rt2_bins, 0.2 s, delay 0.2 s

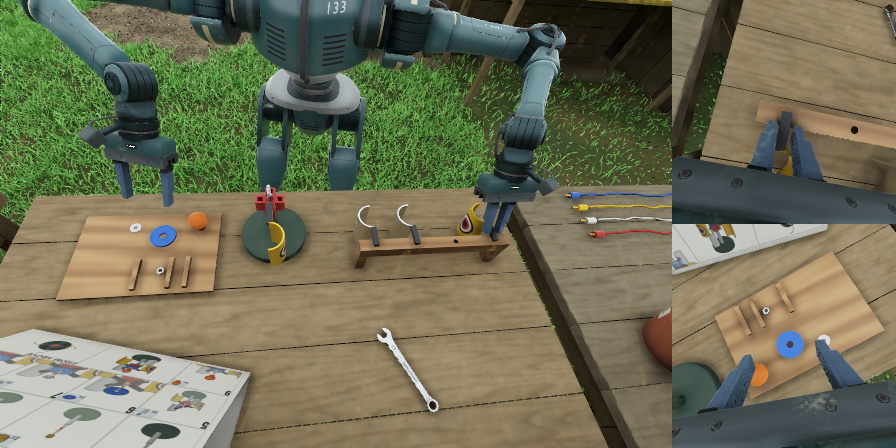R 477 -264 933, 47 -4 -88, -9 -100 -1, 74. L 425 467 904, 46 8 -88, 18 -98 0, 19. Base. Camera 833 96 1462, -55 3 -84, -9 99 10

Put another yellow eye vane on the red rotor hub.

0 128 128 128 128 128 128 84 128 128 128 128 128 128 255 128 128 128
